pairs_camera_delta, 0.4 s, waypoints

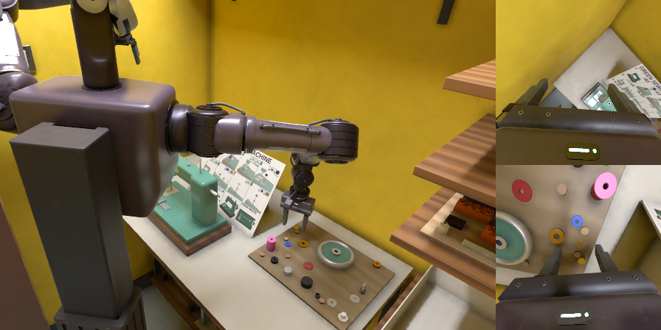R 168 216 1185, -6 88 48, -89 -26 36, 60. L -469 -394 1218, 0 63 78, 99 10 -7, 110. Base. Camera 822, 6 -87 -48

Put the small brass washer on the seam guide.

R: position x=+5 y=+14 z=+24 rotation rx=-0.2 ry=+5.7 rz=+2.9 | L: position x=+0 y=+0 z=+0 | base forward=+0 left=+0 turn_left=+0.0
